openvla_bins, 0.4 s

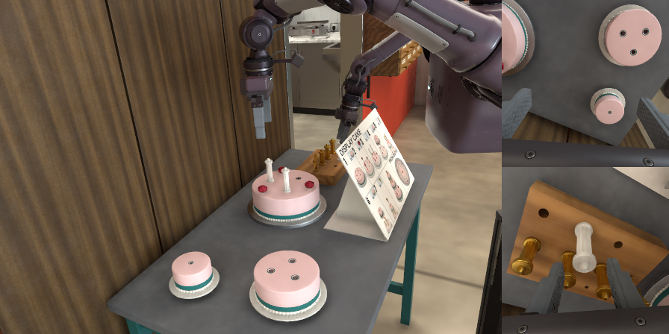R 350 -110 1554, -17 90 40, 2 41 -91, 44. L 31 -101 951, 10 91 40, -16 41 -90, 110. Base. Camera 696, -10 -91 -40

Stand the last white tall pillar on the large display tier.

127 149 137 128 128 128 101 128 128 128 128 128 128 255 128 128 128
